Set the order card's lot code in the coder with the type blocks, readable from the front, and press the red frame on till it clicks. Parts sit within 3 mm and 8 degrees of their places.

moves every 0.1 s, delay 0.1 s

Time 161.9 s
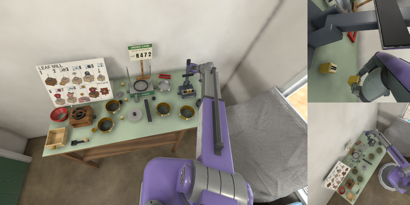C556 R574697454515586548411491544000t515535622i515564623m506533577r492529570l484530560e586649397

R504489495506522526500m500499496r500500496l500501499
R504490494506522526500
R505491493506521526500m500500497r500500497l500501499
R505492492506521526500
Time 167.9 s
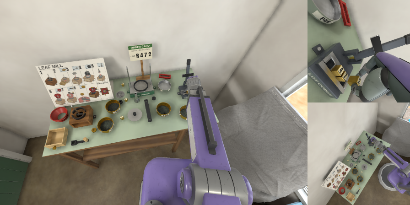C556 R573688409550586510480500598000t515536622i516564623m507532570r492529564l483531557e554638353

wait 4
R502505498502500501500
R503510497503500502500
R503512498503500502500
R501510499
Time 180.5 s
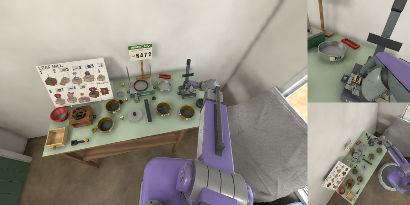C556 R559696406459591494483498599000t515536621i516565622m507532571r492528565l483531557e580646359

R500480499
R500482498
R500488499
hold
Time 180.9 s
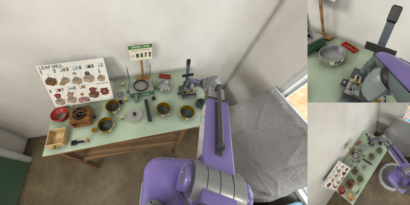C556 R559689405459591494483498599000t515536621i516565622m507532571r492528565l483531557e580640358

hold
hold
R500504499500502499500
R500509499500503498500
R500511499500503497500
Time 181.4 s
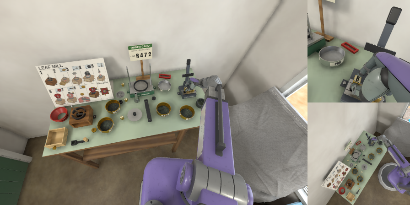C556 R559689406460591495484498599000t515536621i516565622m507532571r492528565l483531557e579640358

R501511499
R501509499
R501508500
R500506500
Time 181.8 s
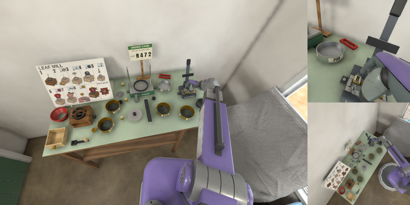C556 R559694406462592496486499599000t515536621i516565622m507532571r492528565l483531557e578643357

R500506499
hold
hold
hold
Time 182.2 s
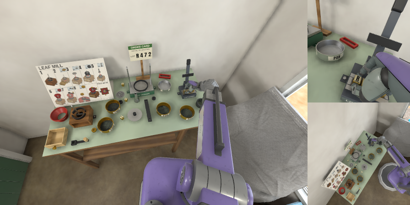C556 R559696406462592496486499599000t515537621i516565622m507532571r492528565l483531557e578645358

R500501499501500499500t501505499i501494499
R500500499501500498500t500501500i500501500r499500500
R500500499500500498500t500499500r500500499
R500500500500500498500r501500500
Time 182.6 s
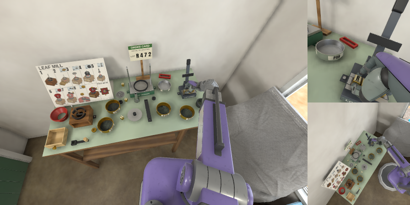C556 R559696406464593496486498599000t516537621i516568623m507532571r492528565l483531557e577645357

Rt500498500i500499500r501500500
R500499499t500498500i500501500
R500497499t499493500i500505500m500500501r499500500
R500493499501499499500t499483501i500511500m500500506r499501505l499501504
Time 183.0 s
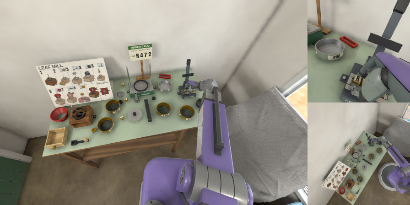C556 R559696406465594496486499599001t516534621i516568623m507532571r493528565l483531557e577645357

R498484500502496497500t499482501i499513500m500502510l499500505
R496476501504491495500t500484501i499513500m500502509r499503507l500500509
R492477502507483491500t500488500i500512499m499503508r499502508l500501507
R489484502510476487500t500489500i500511498m499503506
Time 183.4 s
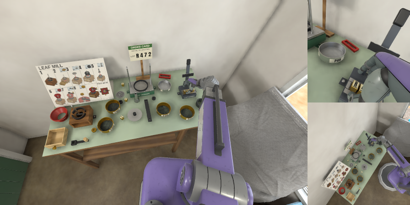C556 R558689406470595497478496597029t515515622i515584623m507533581r492530572l482531564e576640357

R486491503512472486500i500506499m500502505r500501503l500501502
R486494503513471486500i500502500r500500502l500500504
R486496503513470486500i500499500m500501501r500500501l500500504
R487496503512470485500i500498500
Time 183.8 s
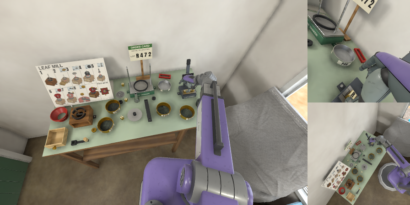C556 R553686408489599506441489580043t515506622i515592622m506536587r491531578l482532569e572636360

R487497503512470485500i500498500
R487498503513470485500
R487499502513470486500
R488499502512471486500
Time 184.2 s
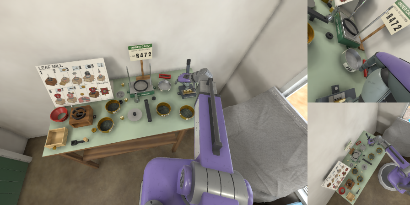C556 R548685410505597522412494547043t515506622i515590622m506537587r491531578l482532570e568634364

R488499503512471486500
R489499503513471486500
R490500503513471487500
R490500504512470486500
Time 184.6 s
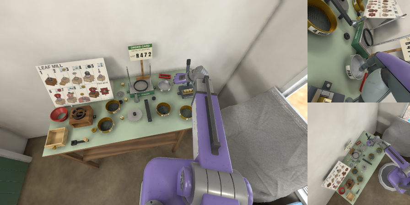C556 R544685412510590542401508508043t515506622i515590622m506537587r491531578l482532570e563633367

R491500505512470486500
R491500505512471486500
R492500505513471487500
R493500506513471487500
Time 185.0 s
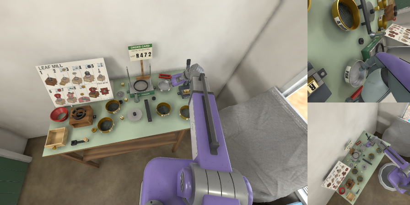C556 R539685414506580560409528471043t515506622i515590622m506537587r491531578l482532570e558632370

R494501508513470486500
R494501509513470485500
R495500510513471486500
R496500510514471486500
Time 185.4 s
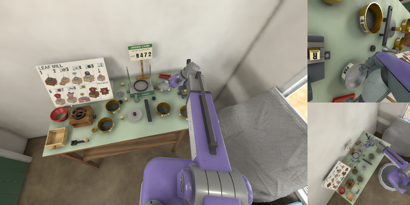C556 R536685418492567573435552445043t515506622i515590622m506537587r491531578l482532570e554632373

R496500511514471486500
R496500511514471486500
R497500512514471486500
R497500513514471486500
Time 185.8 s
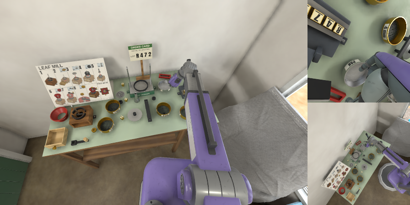C556 R534685423472556578472573438043t515506622i515590622m506537587r491531578l482532570e551632376

R497500513515471486500
R497500513515472487500
R496500514516472487500
R495501515516472486500
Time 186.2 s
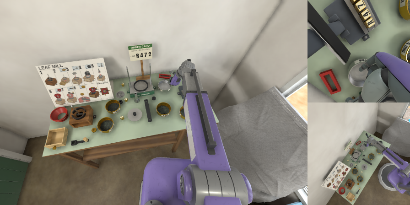C556 R532685429451548573510586451043t515506622i515590622m506537587r491531578l482532570e549633379

R495502514516472486500
R495502514516472486500
R495503514516472486500
R495504515516472486500
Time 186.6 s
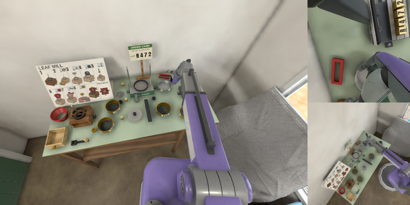C556 R528686435433544560541589481043t515506622i515590622m506537587r491531578l482532570e548636382

R495505515516473485500
R495506515517473485500
R494506514517473484500
R494506515516474483500
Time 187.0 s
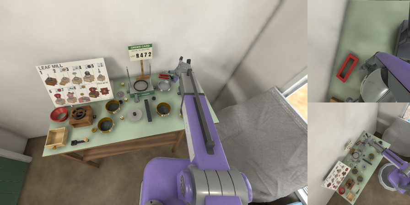C556 R526689440423547542559578520043t515506622i515590622m506537587r491531578l482532570e547640385

R494506515516474482500
R493506515516475482500
R493506514516475482500
R492506514516476481500
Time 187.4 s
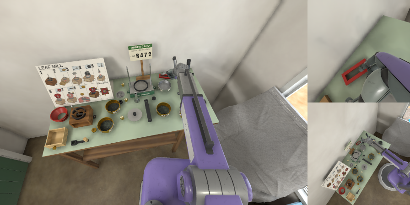C556 R523692446424559526562554557043t515506622i515590622m506537587r491531578l482532570e545644389

R493506514516476480500
R493506513516477479500
R493506513515478479500
R492506512514479480500
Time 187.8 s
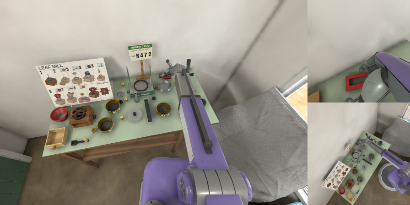C556 R520696452436575517549523584043t515506622i515590622m506537587r491531578l482532570e542648393

R493505510512483483500
R495503507509488487500
R498501503505494493500
hold
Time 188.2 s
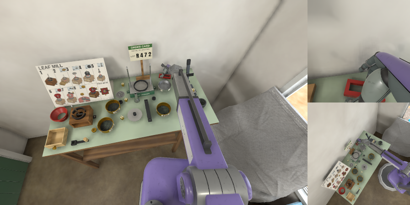C556 R518699456451585516531500595043t515506622i515590622m506537587r491531578l482532570e538651396

hold
R501498499500500500500
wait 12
R501507499i500490501
R501515499t500504500i500486501
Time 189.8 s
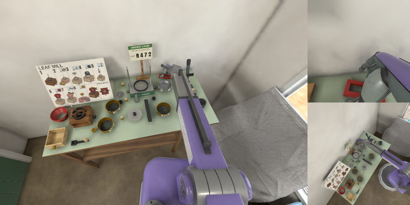C556 R518699456451586516531500595042t515506622i515589622m506537587r491531578l482532570e538651396

R501518499t500507500i500488501
R501514499t500510500i500493500
R501508499t500508500i500495500
R501505499t500507500i500495500
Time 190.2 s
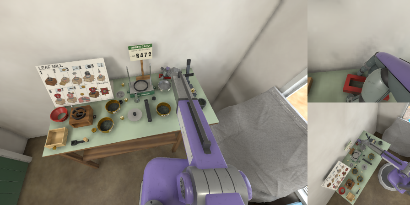C556 R518705456451586516531500595027t515514622i515575623m506537587r491531578l482532570e538657396

Rt500507500
Rt500505500i499500500
Rt499504499i500494499m500499499r500500498l501500500
Rt500510498i502486498m500498496r500499496l501499497
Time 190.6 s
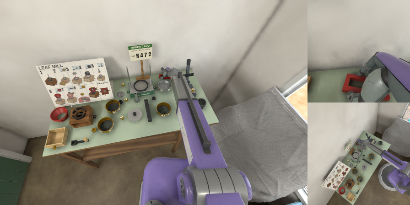C556 R518706456451586516531500595022t516517622i515572623m506537587r491531578l482532570e538658397

Rt500515496i503481496l501499496
Rt500516497i502484497m500498496r500499496l502499496
Rt500519496i502483496m500498496r500499496l502500496
Rt500518496m500499496r500499496l501500496
R500499500m500499496r500499496l501499496
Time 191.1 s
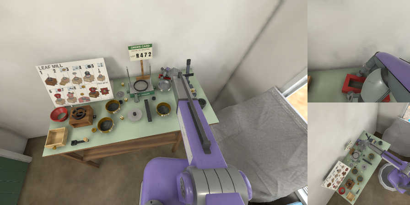C556 R518706456451586516531500595019t516517622i516568623m506534581r491530574l483531564e538658397

R500496499500500501500m501499496r500499496l500499496
R501486498499502503500t500519496m501499496r500499496
R504476496497505506500t500513498i501489498m500499496r500499496l500500498
R506473492492512512500t500508499i500494499m500499496r500500496l500501498
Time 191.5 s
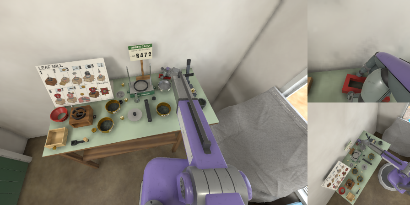C556 R518704456450585516531501595018t516517622i516568623m507533576r492529569l483530559e539656396

R508477488488517517500m500500496r500500496
R510482485485521520500t500509499i501492499
R510485484484522521500t500511498i501490499m500500498r500500497
R509488483484523521500t500509499i501491499
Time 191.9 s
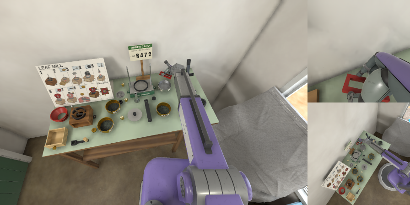C556 R520695452436575516548523585019t515517622i515570623m507532572r492528566l483531557e542648394

R509489483484524520500t500511498i501489498m500500499
R509490483484524519500t501513498i502487498
R508491483483525519500t501511498i502490498
R507493482483525518500t501513498i502488498
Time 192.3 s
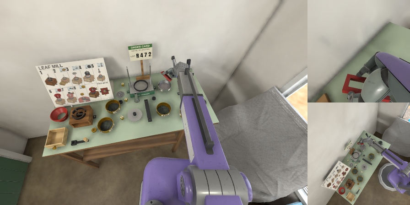C556 R523690446424560525561555557018t515517622i515569623m507532570r492528565l483531557e545642390

R506494482483525517500t501515497i501486497
R506495482484525516500t501517496i501484497
R506496482484526515500t502518496i502482496
R507498481483527514500
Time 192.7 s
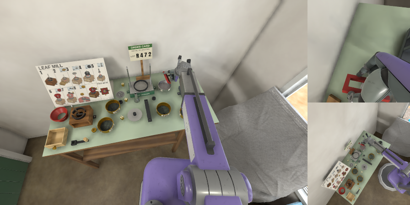C556 R526688439422548540558579520018t515518622i515569623m507532570r492528565l483531557e547639386

R507499482483527514500
R507499482483527514500t501518496
R507499483483527514500
R508499483483527513500
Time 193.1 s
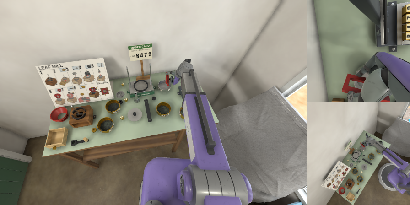C556 R528687433431545557542589480018t516518622i515569623m507532570r492528565l483531557e548637382

R508500484484527513500
R507499485484527513500
R508499485484527513500
R508499485483528513500
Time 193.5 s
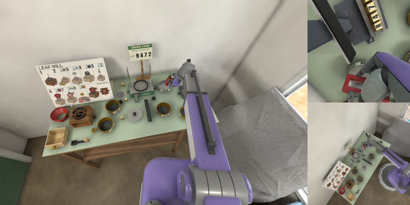C556 R532688427448548570511586450018t516518622i515569623m507532570r492528565l483531557e551635379

R508499486484528513500
R508499486484528514500
R508499486485528514500
R508499487485528514500
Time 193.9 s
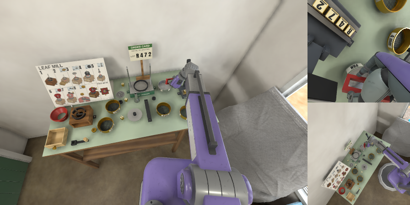C556 R536688422467557575474571435018t516518622i515569623m507532570r492528565l483531557e554634377

R507498488485528514500
R507498488484528514500
R508498488485528514500
R509498488485528514500
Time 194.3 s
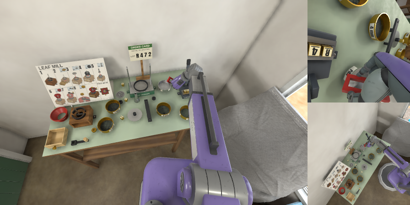C556 R539688417484568572436548440018t516518622i515569623m507532570r492528565l483531557e559634374

R509498489485528514500
R508498490485528514500
R509498491485528514500
R509498490485528514500
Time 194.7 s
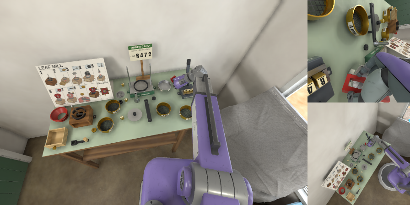C556 R543688412496580560410523463018t516518622i515569623m507532570r492528565l483531557e564635371

R510499491485528514500
R509499492486528514500t500518495
R510498493486528514500
R510498493485527514500
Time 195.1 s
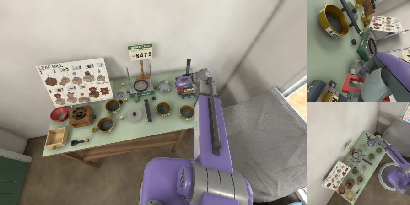C556 R546688408499591542400500499018t516518622i515569623m507532570r492528565l483531557e569637366

R510499495485528514500
R511500497485528514500
R511500498485528514500
R511501498485527515500
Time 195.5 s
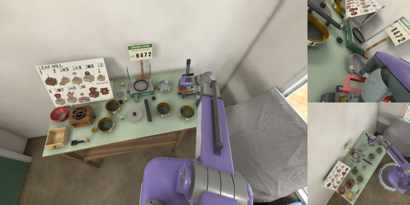C556 R550688406494597523409485539018t515518621i515569623m507532570r492528565l483531557e574638362

R512501499485527515500
R512501501485527514500
R512501502484528514500
R512502502484528515500
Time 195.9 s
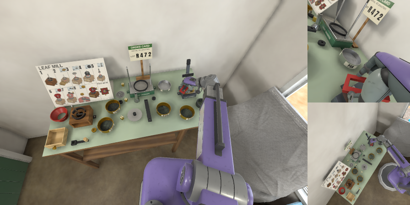C556 R554689405479598507435481573018t515518621i515569623m507532570r492528565l483531557e578640360

R513503502485528515500
R512503503486526514500
R512502503486525513500t500516497i503484497
R510502502488521511500t500514497i502486497m500500499
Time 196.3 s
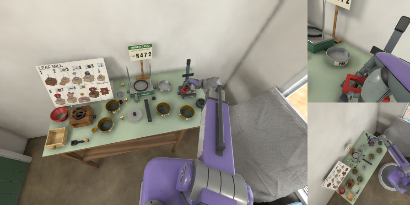C556 R558690406460592498471489595018t515518621i515569623m507532570r492528565l483531557e581643358

R507501501492516509500t499508499i501492499r500500498l501500500
R503500500496508505500t500507499i501493499m500501500r500501498l501500501
Rm500500501
Rt501508499
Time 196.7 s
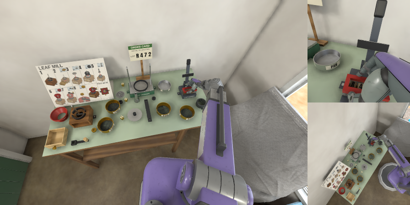C556 R561690407448585497494499600019t514517622i515570623m507533570r492528564l483531556e583644358

R500499499500500499500
hold
hold
R500501502500503498500
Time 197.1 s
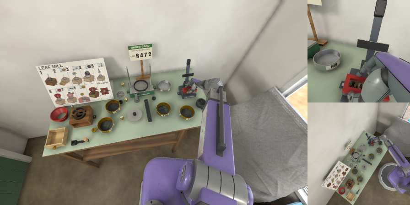C556 R561690407449586497494500600019t515517622i516570623m507532571r492529564l483531556e583643358

R499503503500505496500
R499504502500505496500
R500505500
R501507500
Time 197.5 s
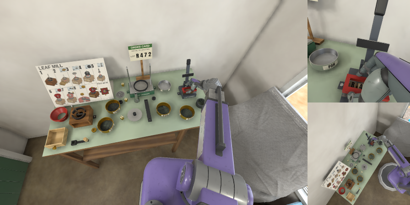C556 R560692408452588499499500600019t515517622i516570623m507532571r492529564l483531556e580643357

R500508499
R500508499t502508499m500500501l500500502
R500506499
R501504500
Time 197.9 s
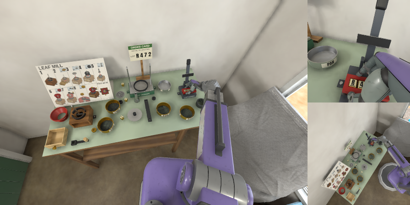C556 R560695408452588500500500600019t515517622i516570623m507532571r492529564l483531557e580646357

hold
Rt500510498i500491498l501500501
R500500499t500512498i500489498m500500499
Rt500514497i501487497l501500500
Rt500507499i501493499r500500499
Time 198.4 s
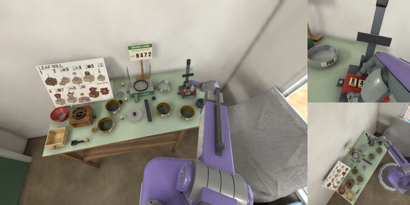C556 R561696408452588500499500600018t516518622i515570623m507532571r492529564l483531557e580647357

R500500500500500498500t501499500i501500500m500500501r500500501l500500501
R500499500m500500501r499500500l500500501
R500499499500500498500t500499500i500501500r500500499
R500499499t500499500r500500499
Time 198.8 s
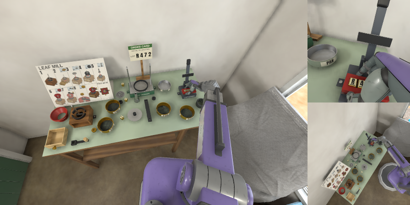C556 R561696408454589500499500600021t517516622i516571623m507532571r492529565l483531557e579646357

R500499499500500499500t500498500i500501500
R500497500500500499500t500497500i500503500
R500495500
R500492499500500501500t499500500i499505500m500501507r500500503l500501504
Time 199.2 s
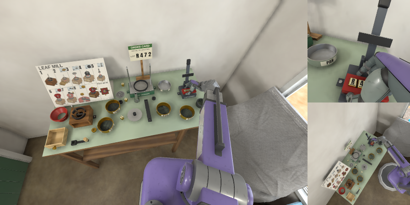C556 R561695408455590500499500600024t517514622i516573623m507532571r492529565l483531557e579646357

R500489499500500503500t499502500i500504500m499502509l500500508
R501489499500500503500t499502500i500504500m499502509r499501509l500499508
R501493499500500502500i500502500m499503508l500501507
Rt499501500m500501505r499502506
